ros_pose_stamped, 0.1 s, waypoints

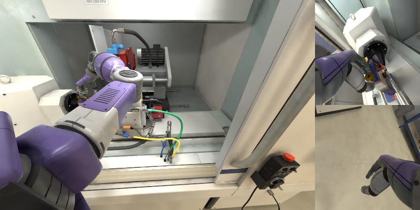R 59 -372 640, -48 4 -88, 68 -62 -39, 13, tips 14 27 125, 15 67 125, 6 44 74, -10 40 66. L 276 703 1182, -1 0 -100, 67 -74 0, 34, tips 15 -22 124, 24 -71 125, 6 -71 126, -10 -40 66. Base. Head 37 31. Camera 73 55 1458, 68 52 -52, 60 -80 0
right_pose: {position: {x: 0.0595, y: -0.3720, z: 0.6397}, orientation: {x: -0.875, y: -0.416, z: 0.213, w: 0.124}}
right_gripper: {position: 0.0134}
right_thumb: {thumb_x: 0.0144, thumb_y: 0.0270, thumb_z: 0.1246}
right_index: {index_x: 0.0152, index_y: 0.0672, index_z: 0.1254}
right_middle: {middle_x: 0.0061, middle_y: 0.0437, middle_z: 0.0744}
right_ring: {ring_x: -0.0098, ring_y: 0.0402, ring_z: 0.0656}
left_pose: {position: {x: 0.2763, y: 0.7031, z: 1.1818}, orientation: {x: -0.932, y: -0.362, z: 0.004, w: 0.001}}
left_gripper: {position: 0.0340}
left_thumb: {thumb_x: 0.0150, thumb_y: -0.0222, thumb_z: 0.1245}
left_index: {index_x: 0.0236, index_y: -0.0713, index_z: 0.1253}
left_middle: {middle_x: 0.0060, middle_y: -0.0711, middle_z: 0.1257}
left_ring: {ring_x: -0.0098, ring_y: -0.0399, ring_z: 0.0659}
base: {forward: 0.0000, left: 0.0000, turn_left: 0.000}
head: {pan: 0.649, tilt: 0.549}

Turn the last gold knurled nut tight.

right_pose: {position: {x: 0.0598, y: -0.3712, z: 0.6398}, orientation: {x: -0.875, y: -0.416, z: 0.213, w: 0.124}}
right_gripper: {position: 0.0128}
right_thumb: {thumb_x: 0.0145, thumb_y: 0.0275, thumb_z: 0.1241}
right_index: {index_x: 0.0150, index_y: 0.0669, index_z: 0.1254}
right_middle: {middle_x: 0.0063, middle_y: 0.0432, middle_z: 0.0740}
right_ring: {ring_x: -0.0098, ring_y: 0.0402, ring_z: 0.0657}
left_pose: {position: {x: 0.2779, y: 0.7043, z: 1.1798}, orientation: {x: -0.933, y: -0.360, z: 0.002, w: 0.000}}
left_gripper: {position: 0.0344}
left_thumb: {thumb_x: 0.0150, thumb_y: -0.0223, thumb_z: 0.1245}
left_index: {index_x: 0.0236, index_y: -0.0706, index_z: 0.1253}
base: {forward: 0.0000, left: -0.0002, turn_left: -0.001}
head: {pan: 0.640, tilt: 0.550}
